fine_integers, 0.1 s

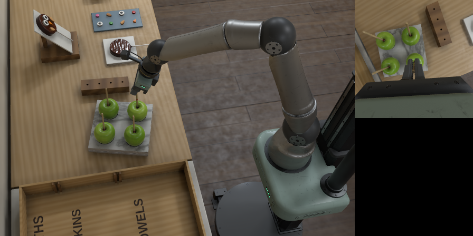R 536 -264 170, 34 -12 -93, -34 -94 0, 5. Camera 653 666 1389, -16 -54 -83, -98 21 6
53600,-26399,17044,29828,-5226,5621,467

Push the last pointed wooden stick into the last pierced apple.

53540,-26362,14914,29822,-5222,5635,0
